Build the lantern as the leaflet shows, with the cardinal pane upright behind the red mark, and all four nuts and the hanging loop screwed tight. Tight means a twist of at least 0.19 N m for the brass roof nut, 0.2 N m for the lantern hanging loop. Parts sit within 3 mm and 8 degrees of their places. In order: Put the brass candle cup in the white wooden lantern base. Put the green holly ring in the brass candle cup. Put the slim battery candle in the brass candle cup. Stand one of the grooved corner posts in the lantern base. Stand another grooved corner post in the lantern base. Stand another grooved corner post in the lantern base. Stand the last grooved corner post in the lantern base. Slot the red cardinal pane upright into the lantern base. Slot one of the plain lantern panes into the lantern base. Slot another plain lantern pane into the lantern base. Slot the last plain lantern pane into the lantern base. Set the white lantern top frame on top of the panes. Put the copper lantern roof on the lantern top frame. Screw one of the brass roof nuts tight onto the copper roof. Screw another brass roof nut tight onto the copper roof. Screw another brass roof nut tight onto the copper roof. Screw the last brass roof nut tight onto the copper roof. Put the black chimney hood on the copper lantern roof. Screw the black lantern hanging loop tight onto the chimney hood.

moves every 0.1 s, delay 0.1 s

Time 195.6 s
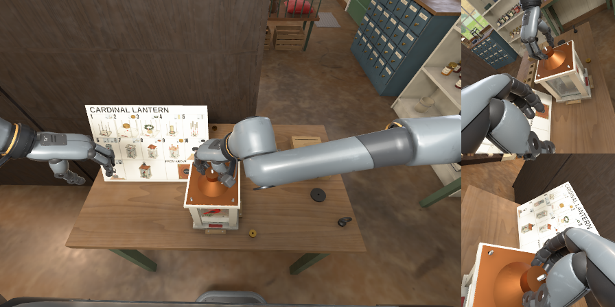C553 R487626329500600501416500555036t517520624i526572625m506572624r486543556e594557300 L418608317499600500412499452044t517484623i526423625m506423625r487460566e375530230 E501553

R500498500t500489499i501509500m500510500r500499505
R500489500t500492500i501507500m500507500
R500481499t500497500r500499505
R500485499t500501500r500499505
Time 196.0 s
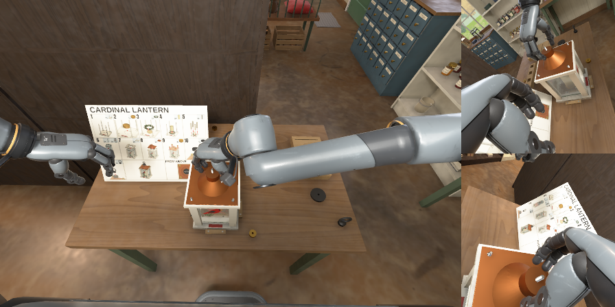C553 R487622329500600501416500555054t517511623i527580625m506581625r487542561e594555300 L418608317499600500412499452044t517484623i526423625m506423625r487460566e375530230 E501553

Rt500502500
Rr500499504
hold
hold
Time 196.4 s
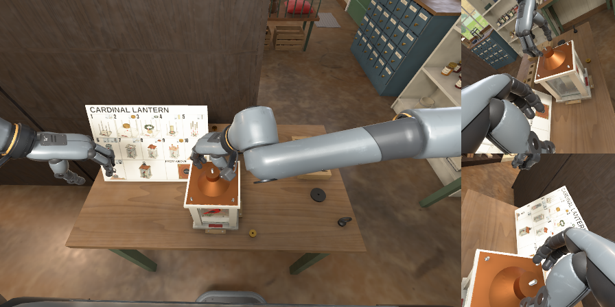C553 R487620329500600501416500555052t517512623i527581625m506581625r487541566e594554300 L418608317499600500412499452044t517484623i526423625m506423625r487460566e375531230 E501553

hold
R501488499t500502500i500499500m500499500
R502476498500502500500t500510500i500495500m500496500r500500498
R509471493500509500500t500503500i500499500m500499500r500499500
